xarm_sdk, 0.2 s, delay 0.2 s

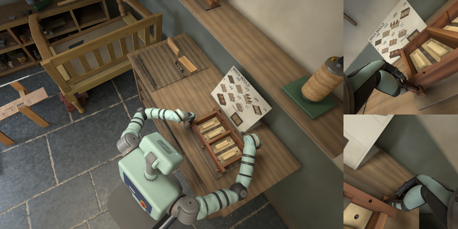R 679 -264 129, -10 3 -99, 86 -50 -10, 8, tips 12 25 105, 18 48 105, 3 44 104. L 531 154 130, 7 -3 -100, -100 4 -7, 7, tips 13 -27 104, 18 -50 106, 3 -44 104. Base. Camera -24 -244 1388, 34 36 -87, 73 -68 0
right.set_servo_cartesian([679.3, -264.4, 128.7, -174.2, 1.4, 59.8])
right.set_gripper_position(88)
right.move_thumb(12.4, 25.3, 104.8)
right.move_index(18.0, 48.5, 105.5)
right.move_middle(3.3, 44.0, 104.5)
left.set_servo_cartesian([531.3, 154.0, 129.5, -175.8, -1.7, -92.5])
left.set_gripper_position(77)
left.move_thumb(12.7, -27.2, 104.5)
left.move_index(18.3, -50.4, 105.9)
left.move_middle(3.5, -43.9, 104.3)
base.move(0.0, 0.0, 0.0)

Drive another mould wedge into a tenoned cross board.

right.set_servo_cartesian([678.3, -265.2, 116.5, -173.5, 1.6, 59.8])
right.set_gripper_position(0)
right.move_thumb(13.5, 31.9, 102.9)
right.move_index(17.3, 41.3, 102.9)
right.move_middle(3.3, 43.9, 104.5)
left.set_servo_cartesian([533.6, 151.8, 117.2, -175.2, -1.8, -92.1])
left.set_gripper_position(0)
left.move_thumb(14.8, -33.3, 103.1)
left.move_index(17.6, -43.5, 103.8)
left.move_middle(3.5, -44.3, 104.5)
base.move(0.0, -0.2, 0.0)
